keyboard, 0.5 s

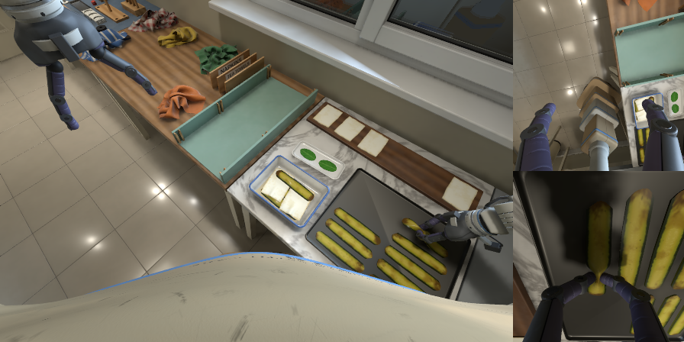R 506 626 148, -13 98 12, -71 0 -71, 4, tips 0 -12 145, 0 9 145. L -271 266 295, 0 100 0, 79 1 61, 126, tips 0 75 146, 0 -74 147. Base. Head 0 60. Camera 663, 0 87 50, 100 0 0

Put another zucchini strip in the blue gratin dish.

R> a54 r72 w27 q1 j1 x4 thumb 0 3 -1 index 0 -4 -1
